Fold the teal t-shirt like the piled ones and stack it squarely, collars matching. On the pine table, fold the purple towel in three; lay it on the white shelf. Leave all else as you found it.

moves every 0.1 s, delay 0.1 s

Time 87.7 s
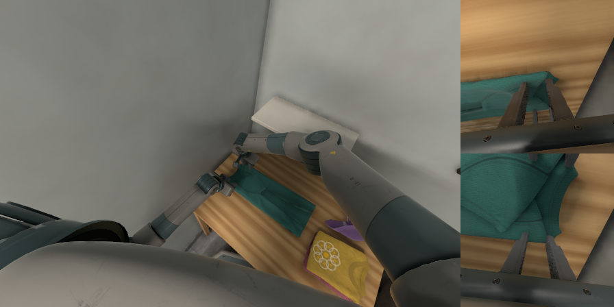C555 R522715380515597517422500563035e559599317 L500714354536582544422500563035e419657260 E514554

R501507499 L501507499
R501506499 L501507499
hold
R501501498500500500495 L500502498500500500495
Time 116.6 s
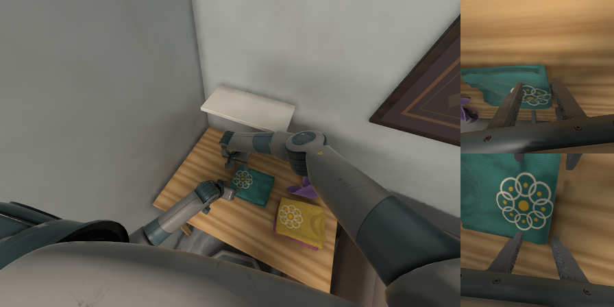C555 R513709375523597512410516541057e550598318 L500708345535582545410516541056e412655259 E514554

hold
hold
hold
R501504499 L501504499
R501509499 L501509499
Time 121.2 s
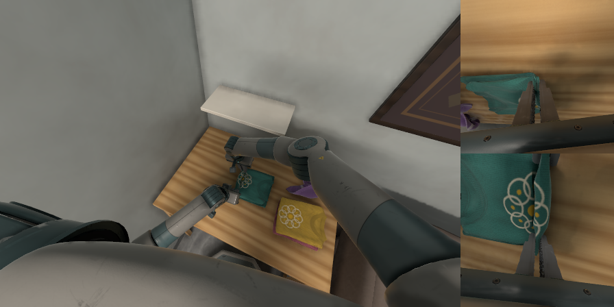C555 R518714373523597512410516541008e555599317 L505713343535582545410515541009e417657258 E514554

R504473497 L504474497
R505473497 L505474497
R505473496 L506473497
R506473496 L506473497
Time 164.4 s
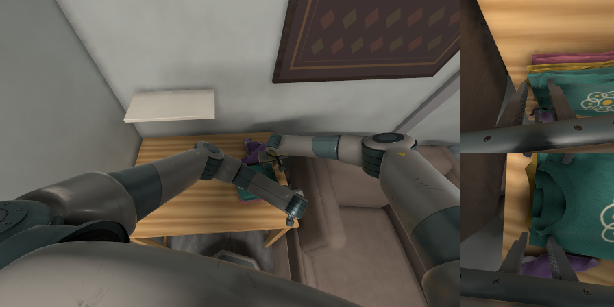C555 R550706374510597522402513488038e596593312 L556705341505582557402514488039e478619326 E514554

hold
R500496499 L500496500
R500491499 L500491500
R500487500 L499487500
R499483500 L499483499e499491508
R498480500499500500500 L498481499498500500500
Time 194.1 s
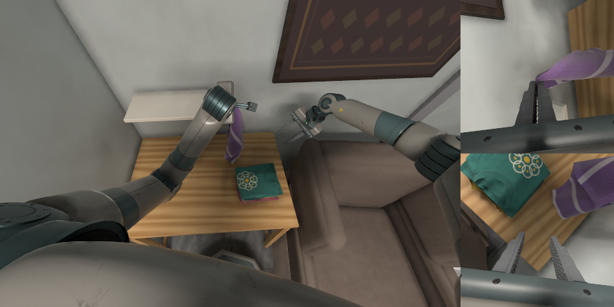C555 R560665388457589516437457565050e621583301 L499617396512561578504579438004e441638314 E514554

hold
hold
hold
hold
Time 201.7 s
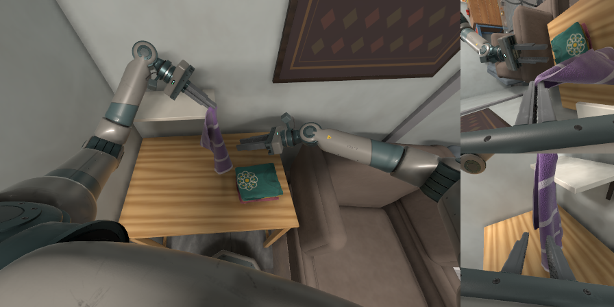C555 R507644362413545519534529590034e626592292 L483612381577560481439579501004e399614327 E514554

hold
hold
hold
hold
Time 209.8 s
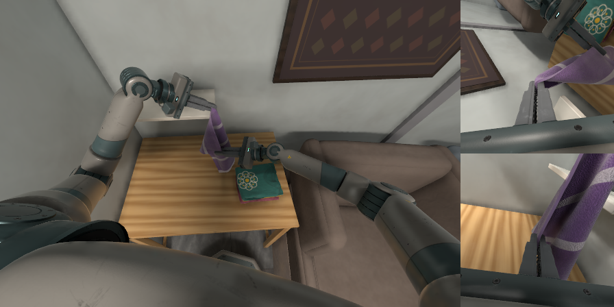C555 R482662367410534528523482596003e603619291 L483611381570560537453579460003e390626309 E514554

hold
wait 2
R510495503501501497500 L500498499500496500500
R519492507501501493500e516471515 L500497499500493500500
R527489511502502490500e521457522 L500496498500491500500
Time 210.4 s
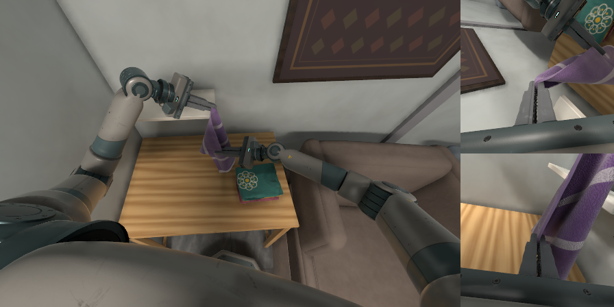C555 R484662368412537529523480595003e606616293 L483611381569560540455579458003e391626309 E514554

R528487511502502489500 L500495498500490500500
R528487511502502489500 L499495499500490500500
R526486510501502489500 L498495499500490500500
R525485509501503489500 L497496499500490500500
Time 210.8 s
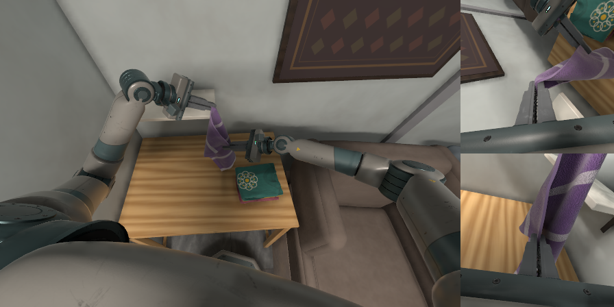C555 R493658372417546532523476594003e612599300 L482610381564561547460579453003e392627309 E514554

R525485509502503489500 L497496499500490500500
R524484508502503489500e507445518 L497497500500490500500
R523484507501502489500e505461511 L497497499500491500500
R520483506501502489500e505471506 L497498499500491500500
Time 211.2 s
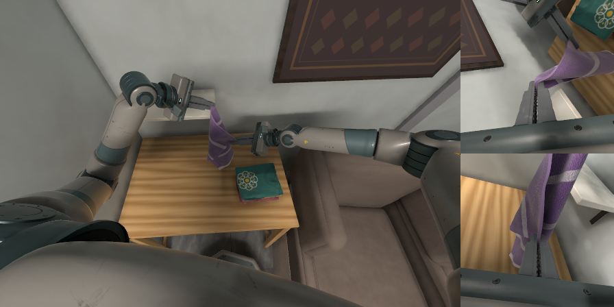C555 R501653375425556535522471593003e615580306 L481609382558561554466579449003e394629308 E514554

R519483506501503489500 L497497499500490500500
R516482504502503489500 L496498500500490500500
R515481504502503489500 L496498500500490500500
R514481504502503488500 L495498500500491500500
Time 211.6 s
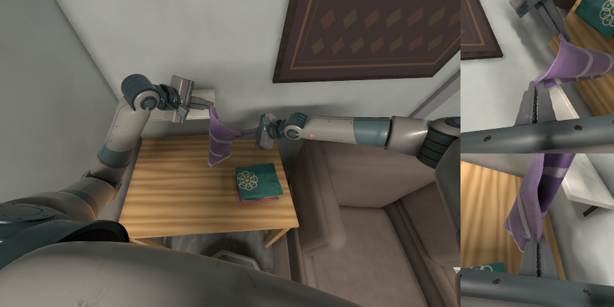C555 R506648377433563538521468592003e617575307 L480609382553561560471579446003e396630308 E514554

R513480504502503488500 L495499500500491501500
R512480503502503488500 L495500501500492501500
R512478503502503488500 L495500501500492501500
R512478502502503488500 L494500501499493500500
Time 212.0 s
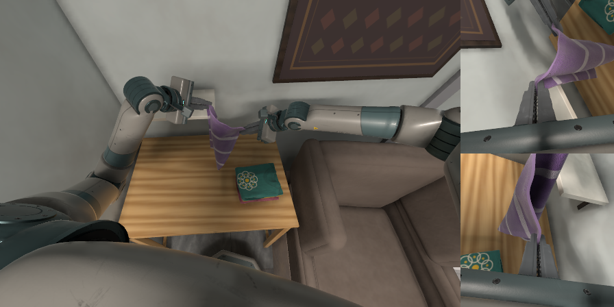C555 R511641379444572542520463591003e618567308 L478609383546561565476579443003e399631309 E514554

R511477502502503488500 L493500502499493500500
R510477502502503489500e494472507 L493501502499493500500
R510476502502503488500 L493502502499492500500
R509475502502503488500 L492502503499492501500
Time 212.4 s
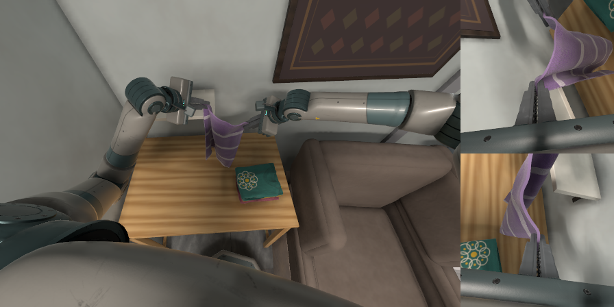C555 R515634381456578545517458589003e616558310 L475610384540562568481578440003e400632309 E514554

R509474501502503488500 L492502503500492501500
R508474501502502488500 L491502503500492501500
R507473500502502488500 L491503503500493500500
R506472500502503488500 L491503503499493500500
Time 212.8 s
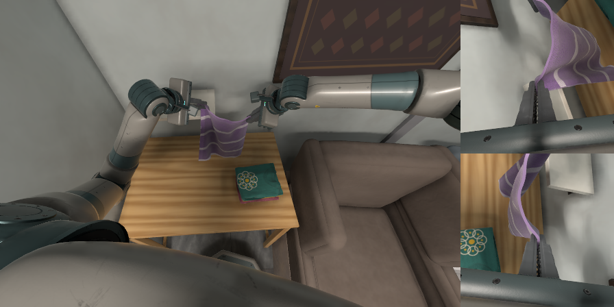C555 R517626381468582548514454588003e612548313 L472611385533562571486577438003e401633308 E514554

R505471500502503488500e483467507 L490504504499493500500
R504471500502503489500e480466507 L490504504499492500500
R503472499501503489500e480468506 L490504504499492500500
R502479499501502492500 L493502502
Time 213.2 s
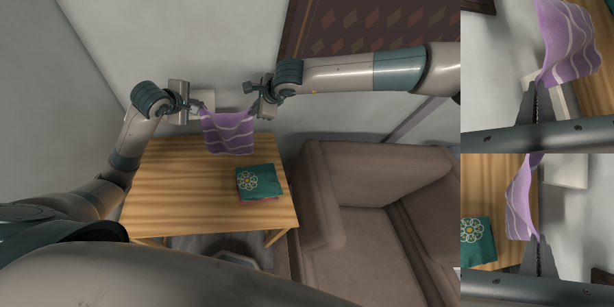C555 R519616382481584550511451586003e607537315 L469613387527563572492577436003e403634308 E514554

hold
hold
L501499499
hold
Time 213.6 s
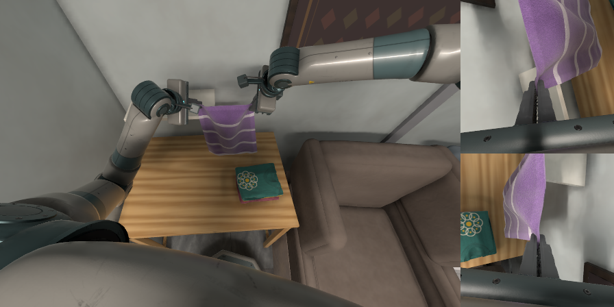C555 R519613382485585551510450586003e605534315 L468613387526563573493576436003e403634308 E514554

hold
hold
hold
hold
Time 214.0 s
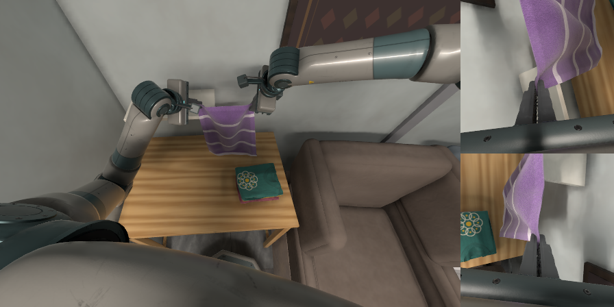C555 R519613382485585551510450586003e605534315 L468613387526564573493576436003e403634308 E514554

hold
hold
hold
hold
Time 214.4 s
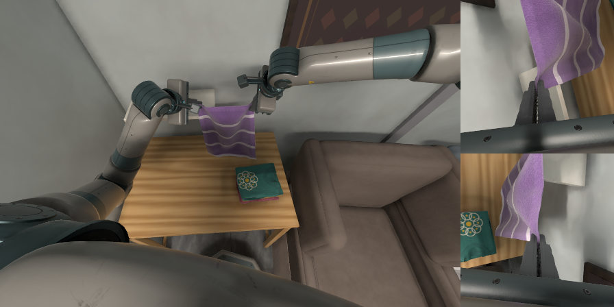C555 R519613382485585551510450586003e605534315 L468613387526564573493576436003e403634308 E514554

hold
hold
hold
hold
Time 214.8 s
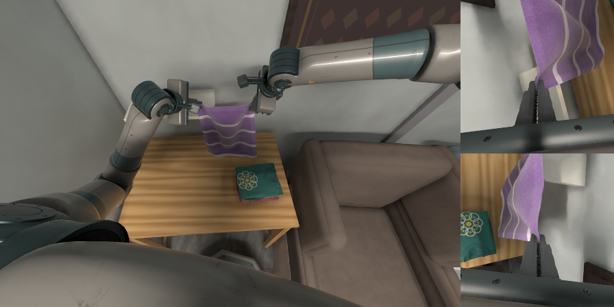C555 R519613382485585551510450586003e605534315 L468613387526564573493576436003e403634308 E514554

hold
hold
hold
hold
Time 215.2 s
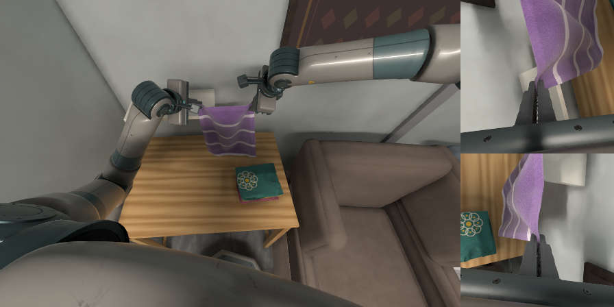C555 R519613382485585551510450586003e605534315 L468613387526564573493576436003e403634308 E514554

hold
hold
hold
hold
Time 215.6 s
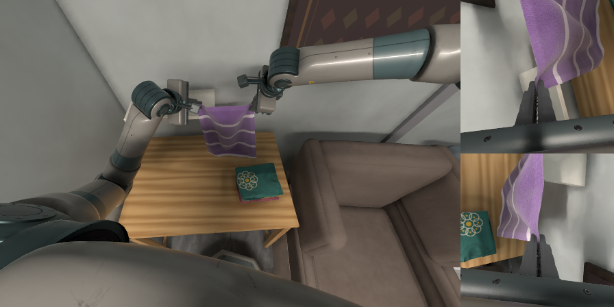C555 R519613382485585551510450586003e605534315 L468613387526563573493576436003e403634308 E514554

hold
hold
hold
hold
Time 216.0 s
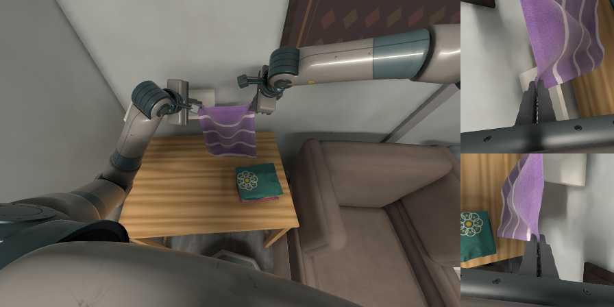C555 R519613382485585551510450586003e605534315 L468613387526563573493576436003e403634308 E514554

hold
hold
hold
hold
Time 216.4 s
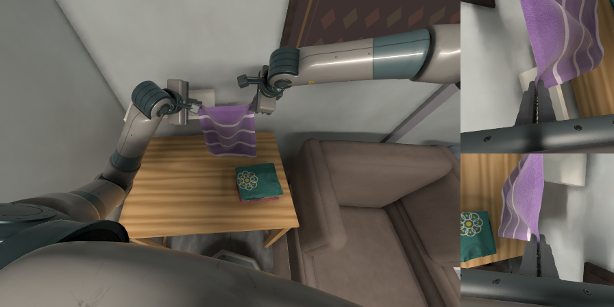C555 R519613382485585551510450586003e605534315 L468613387526564573493576436003e403634308 E514554

hold
Le508504498
Le519510495
Le529516493
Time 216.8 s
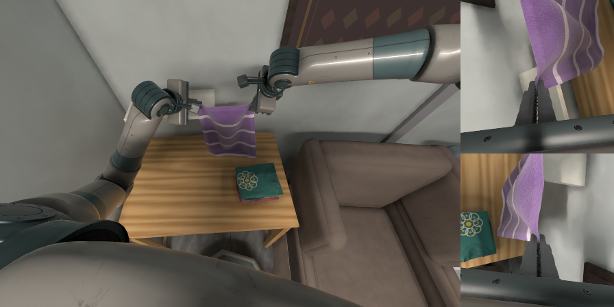C555 R519613382485585551510450586003e605534315 L468613387526564573493576436003e405635307 E514554

Le534518493
Le533516494
hold
hold
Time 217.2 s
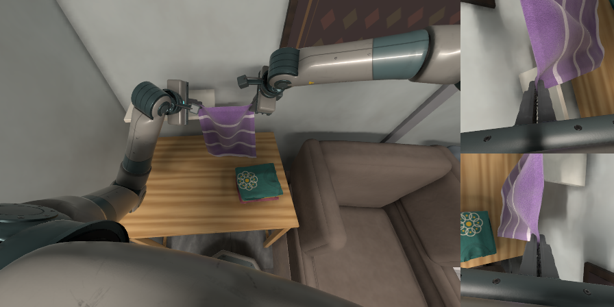C555 R519614382485585551510450586003e605534315 L468613387526563573493576436003e415640305 E514554

hold
hold
hold
hold
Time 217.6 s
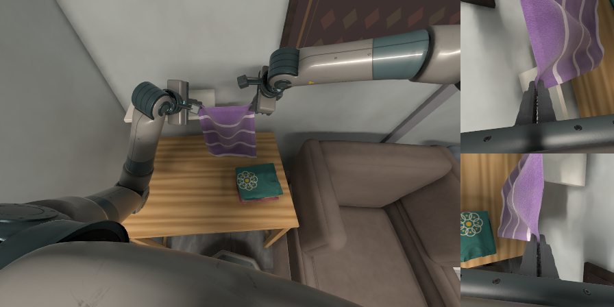C555 R519614382485585551510450586003e605534315 L468614387526563573493576436003e415641305 E514554

hold
hold
B500500506
B500500521
B500500538
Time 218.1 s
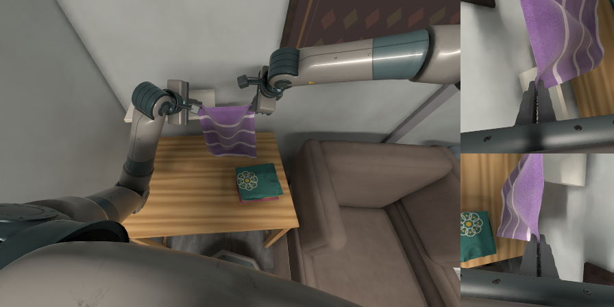C555 R519614382484585551510450586003e603534317 L468613388526563573493576436003e414640304 E514554

B500500549
B500500550
B500500540
B500500522
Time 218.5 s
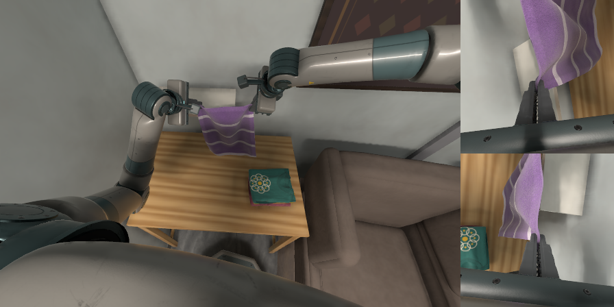C555 R519614382485585551510450586003e604534316 L468614387526563573493576436003e415640304 E514554

hold
hold
hold
hold
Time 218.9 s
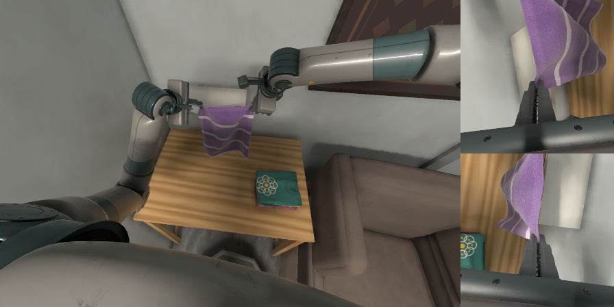C555 R519614382485585551510450586003e605534315 L468613387526563573493576436003e415641305 E514554

hold
hold
hold
hold
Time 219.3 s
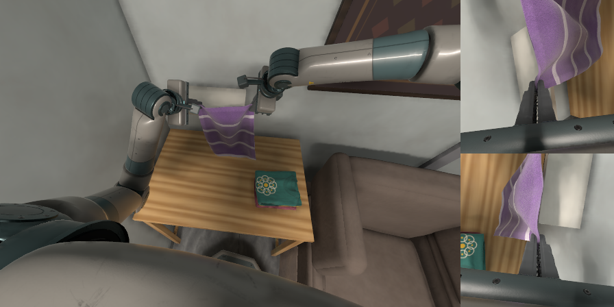C555 R519614382485585551510450586003e605534315 L468614387526563573493576436003e416640305 E514554

hold
hold
hold
hold
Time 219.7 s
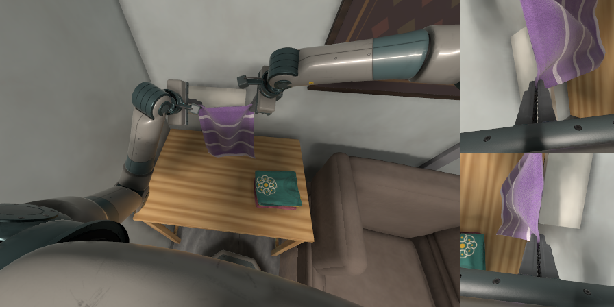C555 R519614382485585551510450586003e605534315 L468613387526563573493576436003e415640305 E514554

R500504497500500499500 L498504498
R500510496500501499500 L496510497499499501500
R500517495500501498500 L493516496498499501500
R500520495500502497500 L492519496497499501500
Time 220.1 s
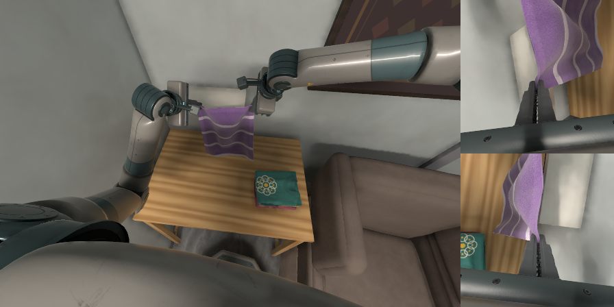C555 R519616381486585551510450586003e604536316 L467616387525564573493576435003e414642303 E514554

R500522495500502497500 L491522496496499501500
R500522495500502497500 L491523496496499502500
R500521495500502497500 L492521496497499502500
R500518495 L493518497498499502500
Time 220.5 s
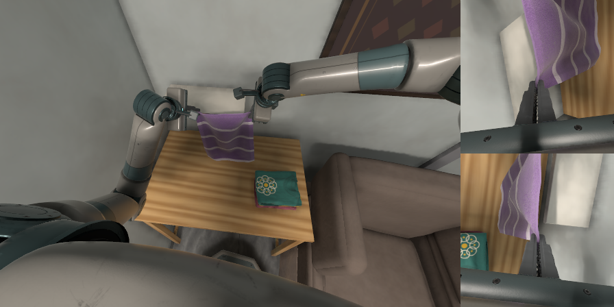C555 R519623380490585551510450586003e601540318 L464623386523568570492573432003e412644298 E514554

R500511496 L496511497
R501505497500500499500
hold
hold
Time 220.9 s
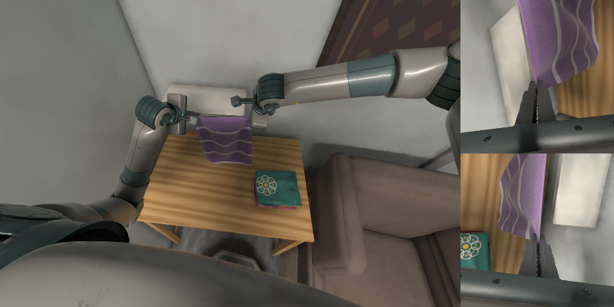C555 R518627380492586551510450586003e600542319 L463627386522569569492572431003e411645296 E514554

hold
hold
L500498499
hold
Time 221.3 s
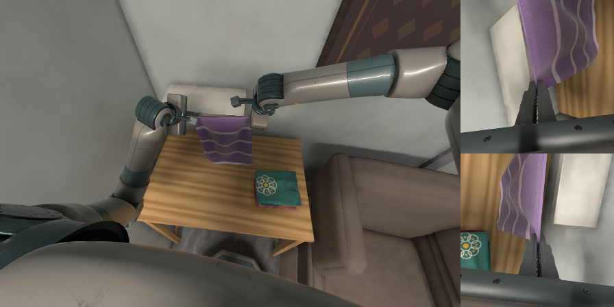C555 R518627380492586551510450586003e600542319 L462627386522569569492572431003e411644296 E514554

hold
hold
hold
hold
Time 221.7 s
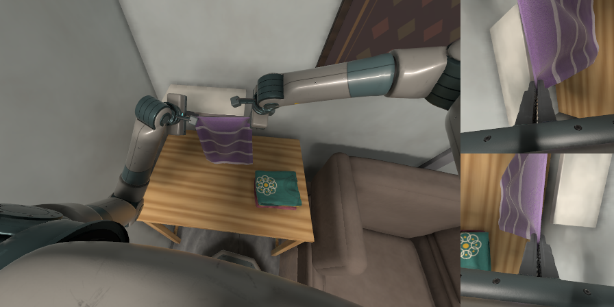C555 R518627380492586551510450586003e600542319 L462627386522569569492572431003e411644296 E514554

hold
hold
hold
hold
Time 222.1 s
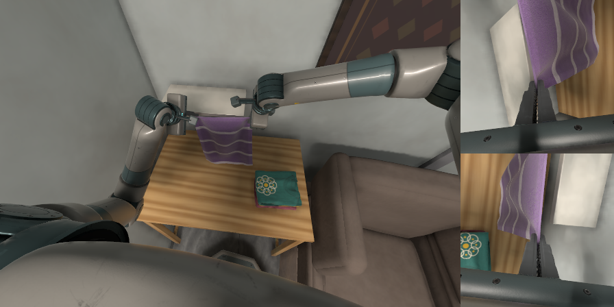C555 R518627380492586551510450586003e600542319 L462627386522569569492572431003e411644296 E514554

hold
hold
hold
hold
